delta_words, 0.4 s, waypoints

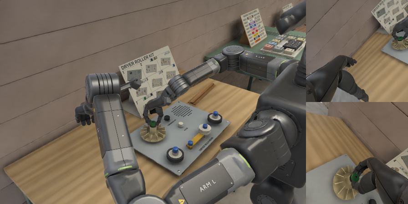R -3 672 916, -2 100 -5, -95 0 32, 20, tips 15 29 124, 24 63 125, 6 63 125, -10 43 56, -22 42 51. L -167 470 605, 0 100 0, 58 0 -81, 96, tips 15 12 123, 21 -106 124, 4 -106 125, -13 -107 122, -28 -104 102. Base. Camera 774, 0 52 85, 100 1 0

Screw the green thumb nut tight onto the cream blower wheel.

R left 5 away 4 tipaway 2 cw 15 tipright 1 open 2t500499500i500501500m500501500r500499500l501499500 L right 0 B500500500
